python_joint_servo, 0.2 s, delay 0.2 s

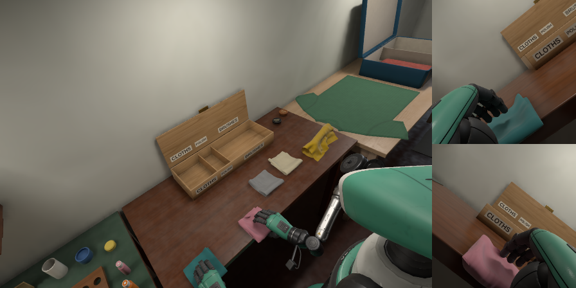R joints 64 34 -113 121 -35 -88 107, 424 -9 809, 64 10 -76, 75 11 65, 56, tips 15 11 124, 21 82 126, 4 81 125, -12 82 122, -27 82 109. L joints 53 83 -102 128 -56 -55 127, 431 262 808, 64 -7 -77, -76 7 -64, 56, tips 16 -13 125, 21 -83 125, 4 -86 125, -13 -83 122, -28 -84 109. Torso joints 237. Base. Camera 97 329 1692, 65 -40 -65, -62 -77 -15
right.servo_j([1.124, 0.590, -1.969, 2.110, -0.603, -1.540, 1.862])
right.gripper.move(0.056)
right.move_thumb(0.015, 0.011, 0.124)
right.move_index(0.021, 0.082, 0.126)
right.move_middle(0.004, 0.081, 0.125)
right.move_ring(-0.012, 0.082, 0.122)
right.move_little(-0.027, 0.082, 0.109)
left.servo_j([0.930, 1.443, -1.779, 2.226, -0.982, -0.960, 2.215])
left.gripper.move(0.056)
left.move_thumb(0.016, -0.013, 0.125)
left.move_index(0.021, -0.083, 0.125)
left.move_middle(0.004, -0.086, 0.125)
left.move_ring(-0.013, -0.083, 0.122)
left.move_little(-0.028, -0.084, 0.109)
torso.move(0.237)
base.move(0.000, 0.000, 0.000)

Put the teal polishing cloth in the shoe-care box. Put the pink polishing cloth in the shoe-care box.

right.servo_j([1.135, 0.591, -1.986, 2.132, -0.602, -1.561, 1.863])
right.gripper.move(0.041)
right.move_thumb(0.015, 0.019, 0.124)
right.move_index(0.021, 0.074, 0.126)
right.move_middle(0.004, 0.073, 0.125)
right.move_ring(-0.012, 0.074, 0.122)
right.move_little(-0.027, 0.074, 0.109)
left.servo_j([0.926, 1.461, -1.781, 2.247, -0.991, -0.966, 2.213])
left.gripper.move(0.044)
left.move_thumb(0.016, -0.020, 0.124)
left.move_index(0.021, -0.078, 0.125)
left.move_middle(0.004, -0.079, 0.125)
left.move_ring(-0.013, -0.077, 0.122)
left.move_little(-0.028, -0.078, 0.109)
